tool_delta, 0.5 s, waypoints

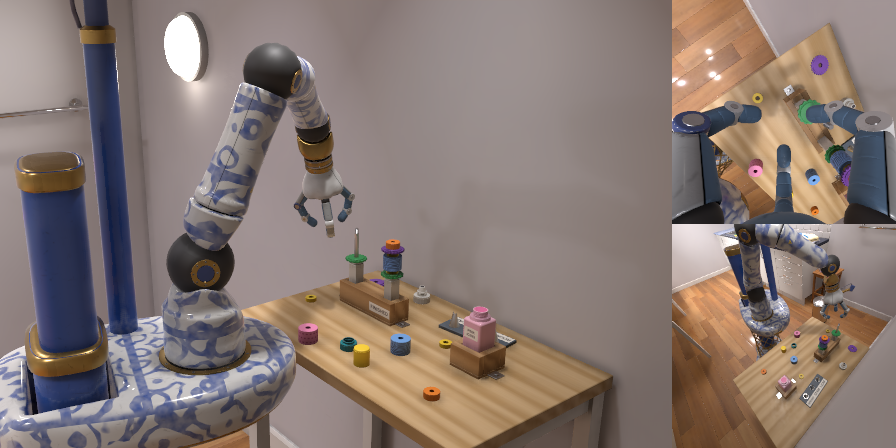R -13 545 1656, 13 96 25, 91 -2 -41, 55, tips 0 -36 137, 31 17 137, -31 18 137. Base. Camera 725, 0 31 95, 100 0 0

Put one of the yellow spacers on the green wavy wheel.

R450458623505468487501t500500500i501499500m500500500 B500500500
